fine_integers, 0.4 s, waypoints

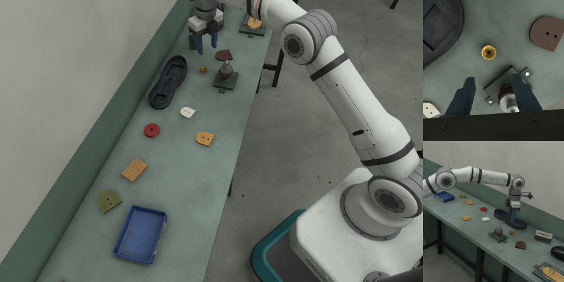R 777 28 119, -1 -1 -100, -2 -100 1, 49. Camera 105 509 736, 46 -33 -82, -60 -80 -1
77690,2767,11927,31344,-241,-103,4903

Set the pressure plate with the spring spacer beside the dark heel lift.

70839,291,11981,31215,-2955,-64,5732
